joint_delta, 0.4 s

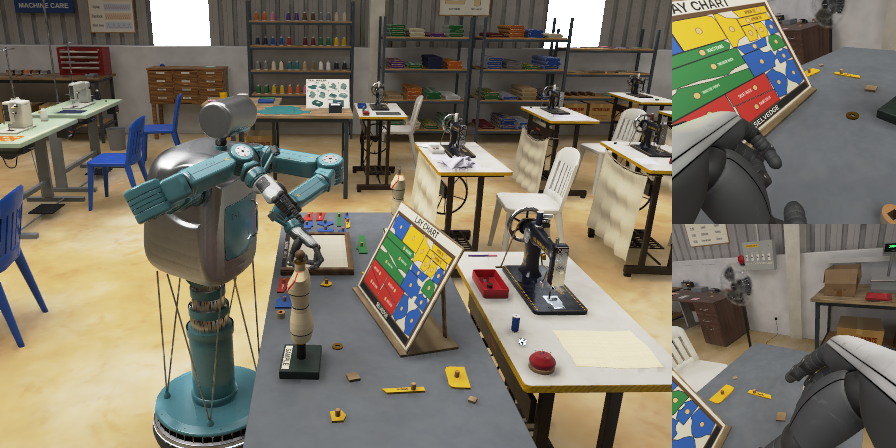R joints 135 74 -97 138 60 -94 138, 488 -315 358, 65 30 -70, 44 -90 3, 63, tips 15 -6 125, 15 100 126, 6 44 74. L joints 98 6 -106 115 32 -71 136, 425 -132 110, 2 -52 -85, -100 -1 -2, 24, tips 16 -20 107, 17 -74 108, 6 -44 74. Torso joints 258. Base. Camera 1057 -1702 854, -30 89 -33, 95 32 1

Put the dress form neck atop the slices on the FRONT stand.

R499501500500499501500501t500500500i500500500m500500499 L360364522359404451505499t500501499i500500500m500500500 B500500500
